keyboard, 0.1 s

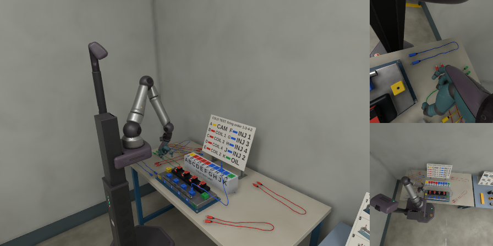R -166 789 1533, 37 92 -12, -85 38 36, 45, tips 14 6 121, 15 88 122, 7 44 74, -10 40 66, -21 39 60. Base. Camera 903, -1 32 95, 100 4 0

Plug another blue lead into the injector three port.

> a10 f4 s1 k1 q3 j1
